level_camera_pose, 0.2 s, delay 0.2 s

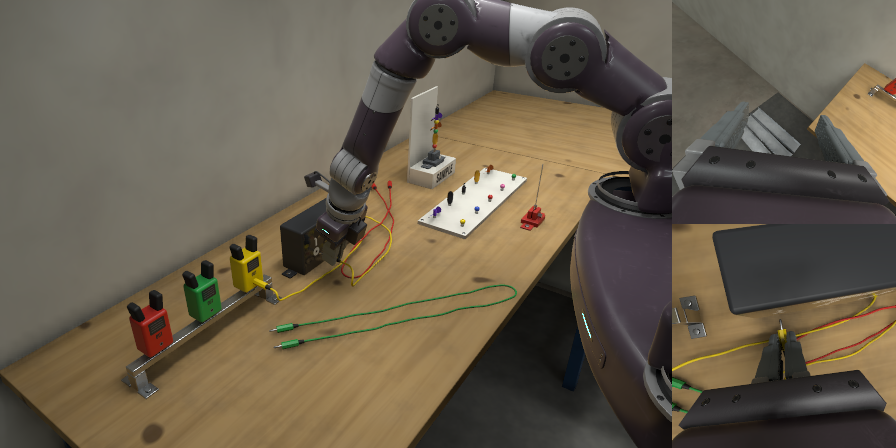R -18 572 894, -18 94 30, 60 -14 79, 10. L 28 390 159, -85 53 1, 1 0 100, 94. Base. Camera 622, -1 49 87, 100 2 0
R496643473482594530560486579010 L507597290415553501501500600094 B500500500

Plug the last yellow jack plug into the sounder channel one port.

R493643475482593531560486579000 L507598290415553501501500600094
